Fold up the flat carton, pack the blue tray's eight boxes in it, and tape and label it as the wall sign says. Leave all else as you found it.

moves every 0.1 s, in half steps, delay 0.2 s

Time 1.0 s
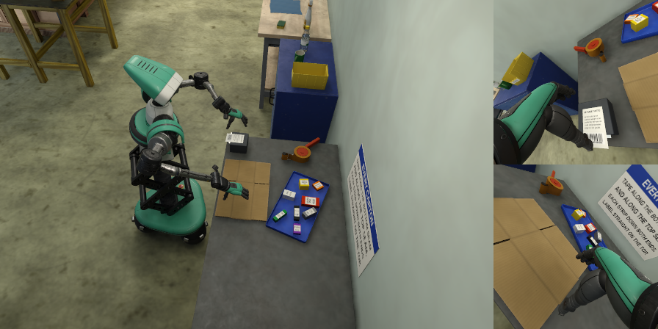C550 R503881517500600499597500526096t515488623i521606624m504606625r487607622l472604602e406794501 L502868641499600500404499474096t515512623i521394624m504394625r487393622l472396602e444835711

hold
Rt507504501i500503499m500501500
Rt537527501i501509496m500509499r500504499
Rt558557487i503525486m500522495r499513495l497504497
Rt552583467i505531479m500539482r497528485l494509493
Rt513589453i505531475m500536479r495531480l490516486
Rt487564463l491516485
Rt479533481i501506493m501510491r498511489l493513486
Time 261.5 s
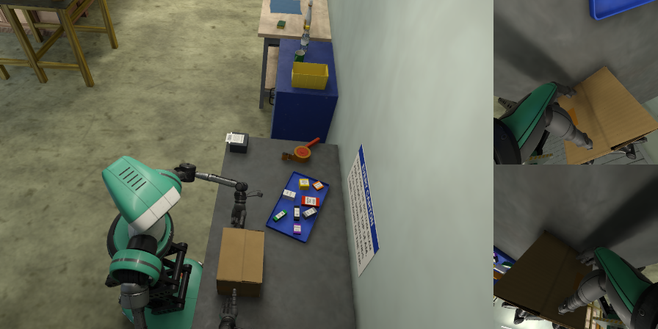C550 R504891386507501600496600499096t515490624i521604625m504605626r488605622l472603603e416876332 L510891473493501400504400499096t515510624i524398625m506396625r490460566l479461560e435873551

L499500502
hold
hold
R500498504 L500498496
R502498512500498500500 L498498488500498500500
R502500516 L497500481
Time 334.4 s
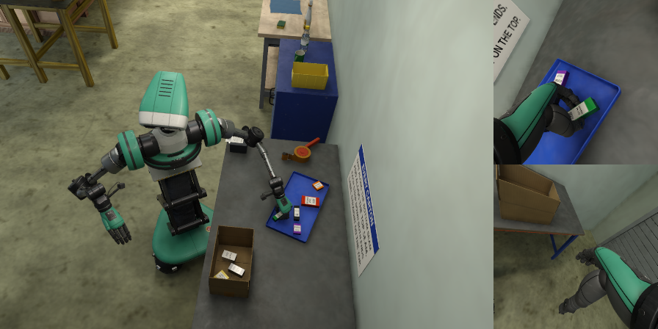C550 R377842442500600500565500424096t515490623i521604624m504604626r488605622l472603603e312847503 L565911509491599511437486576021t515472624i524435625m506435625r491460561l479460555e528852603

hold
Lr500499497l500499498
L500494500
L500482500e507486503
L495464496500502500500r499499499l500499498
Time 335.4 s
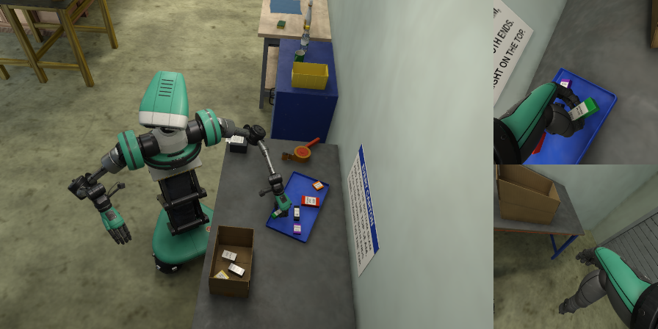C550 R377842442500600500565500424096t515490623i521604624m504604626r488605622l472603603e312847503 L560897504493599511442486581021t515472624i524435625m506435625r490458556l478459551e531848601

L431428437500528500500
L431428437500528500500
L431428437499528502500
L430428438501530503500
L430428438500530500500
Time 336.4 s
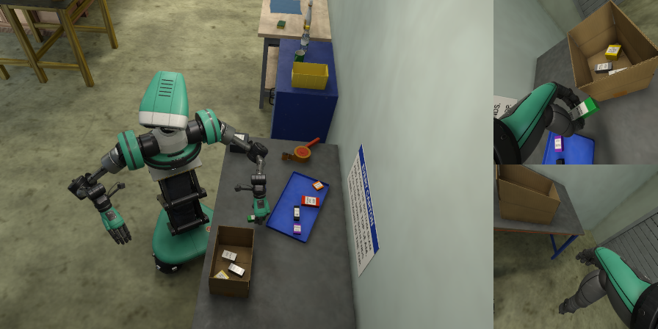C550 R377842442500600500565500424096t515490623i521604624m504604626r488605622l472603603e312847503 L526863472499599514488486598021t515472624i524435625m506435625r490457556l478459551e531849564

L417482424500534500500
L415492423500534500500
L416498426498534499500
L419500429497534501500
L431500441497528501500
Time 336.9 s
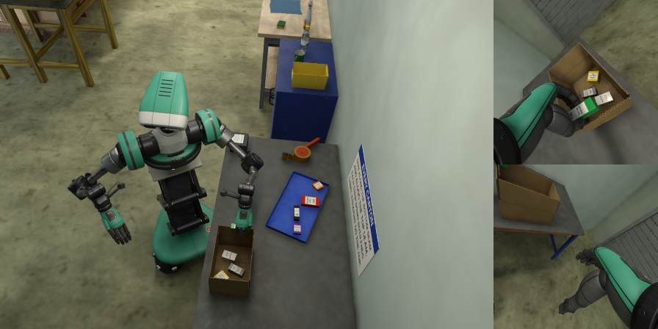C550 R377842442500600500565500424096t515490623i521604624m504604626r488605622l472603603e312847503 L503858451504599514521485597021t515472624i524435625m506435625r490457556l478459551e522845542

L452500458499520502500
L473500476500510500500
hold
L498500499498500499500
hold
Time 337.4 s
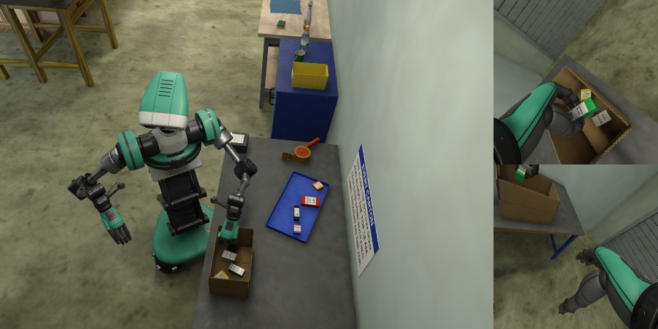C550 R377842442500600500565500424096t515490623i521604624m504604626r488605622l472603603e312847503 L495858443505599514533485593021t515472624i524435625m506435625r490457556l478459551e515842532

hold
L505514498500502500500
L508532497
L508562497500502500500
L505586498500502500500
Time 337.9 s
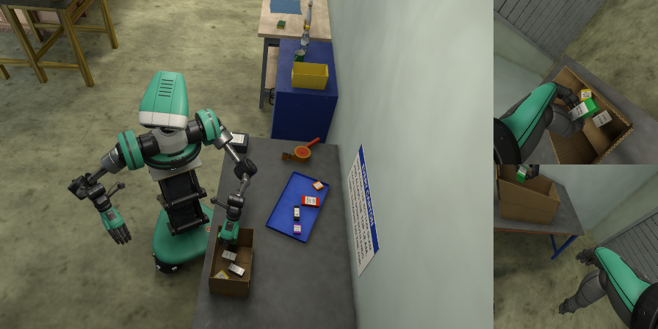C550 R377842442500600500565500424096t515490623i521604624m504604626r488605622l472603603e312847503 L495861443505599513534486593021t515472624i524435625m506435625r490457556l478459551e516843533

L504604500
L504608502
L502608501
L500604500
L500586500
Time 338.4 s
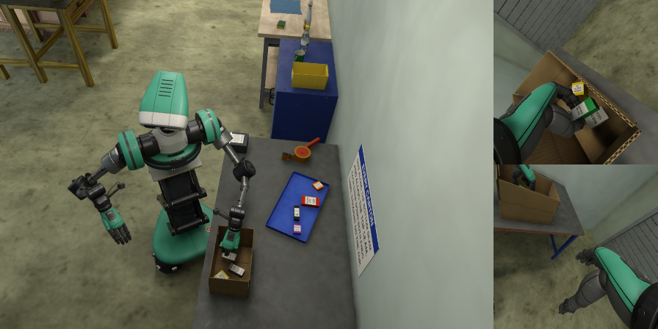C550 R377842442500600500565500424096t515490623i521604624m504604626r488605622l472603603e312847503 L496886442505599514535485593021t515472624i524435625m506435625r490457556l478459551e514853538

L499564502
L500538500
L499520502
L500504500
L500500500
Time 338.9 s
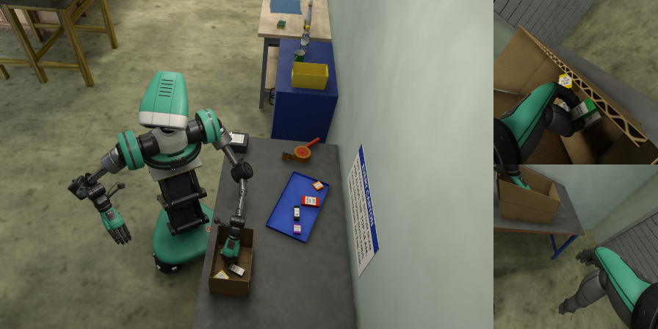C550 R377842442500600500565500424096t515490623i521604624m504604626r488605622l472603603e312847503 L496901443505599513534486593021t515472624i524435625m506435625r490457556l478459551e511857540

hold
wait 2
L500502500
L500506500
L499508502
L500498500
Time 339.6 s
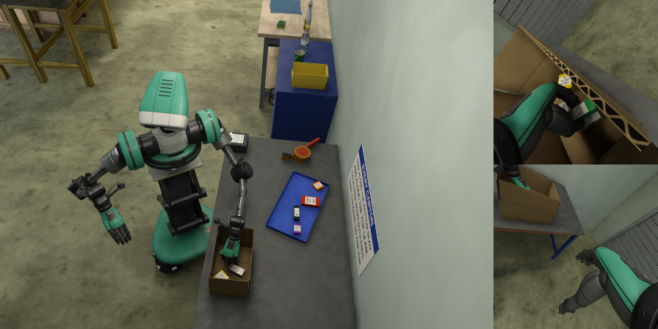C550 R377842442500600500565500424096t515490623i521604624m504604626r488605622l472603603e312847503 L496901442505599513534486593021t515472624i524435625m506435625r490457556l478459551e511857540

L500498500
Lm500506498
hold
hold
hold
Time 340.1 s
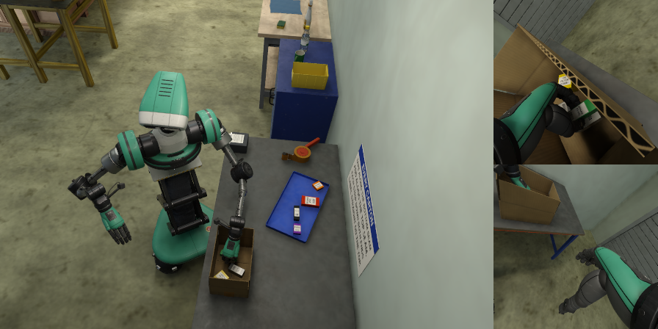C550 R377842442500600500565500424096t515490623i521604624m504604626r488605622l472603603e312847503 L496901442505599513534486593021t515472624i524436625m507436625r490457556l478459551e511857540

Lt501488497i499505499m499505499
L499500502t500495499i500502500m500502500
Lt500501500i500499500m500499500
hold
Lt500502500i500498500m500498500
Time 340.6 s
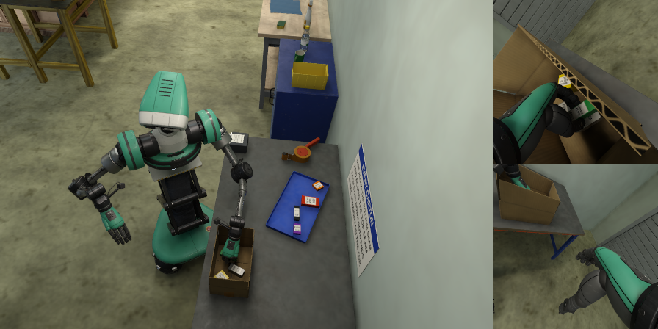C550 R377842442500600500565500424096t515490623i521604624m504604626r488605622l472603603e312847503 L496901442505599513534486593023t515473624i524435625m507435626r490457556l478459551e511858540

Lt500502500i500498500m500498500
Lt500505500i500495500m500494500r500500501l500500501
Lt500505500i500495500m500494500r500502504l500501503
Li500495500r500501503l501503504
Lr500502506l501502505
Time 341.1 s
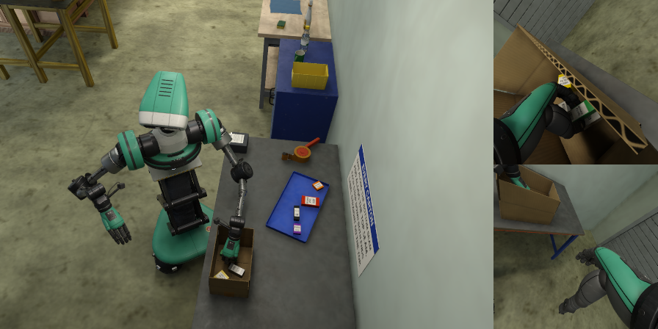C550 R377842442500600500565500424096t515490623i521604624m504604626r488605622l472603603e312847503 L496902442505599513534486593035t515478624i524429625m507428625r490458558l478459552e511858540

Ll500501503
Lr500500504l500500502
L500498500r500500502l500500502
L500492500r500500502
L500484500r500500502
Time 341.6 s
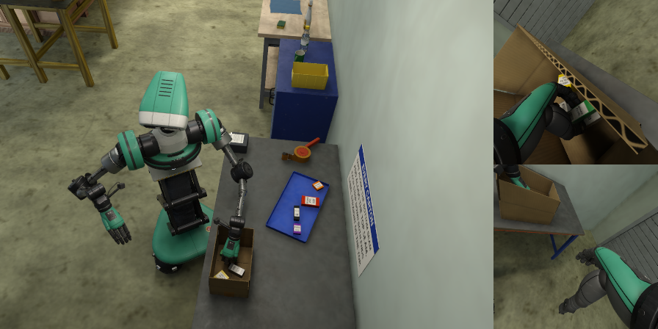C550 R377842442500600500565500424096t515490623i521604624m504604626r488605622l472603603e312847503 L496901442505599513534486593037t515479624i524427625m507427625r490459563l478461557e511858540

L500466500r500500502l501500502
L500446500
L502424501
L502408501
L502396501
